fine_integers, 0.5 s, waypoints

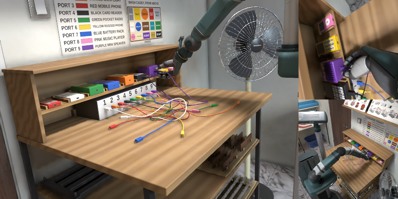R 73 789 917, -33 92 -18, 48 0 -88, 16, tips 15 31 125, 24 62 126, 6 63 125. Base. Camera -987 7 1117, 75 61 -25, 61 -79 -8
7275,78922,91728,-16135,-6926,-848,1643,1508,3122,12453,2419,6232,12583,631,6298,12525,0,0,0

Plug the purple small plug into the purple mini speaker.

7278,78912,91763,-16133,-6924,-853,657,1501,3311,12482,2350,5669,12524,631,5379,12532,1,2,1
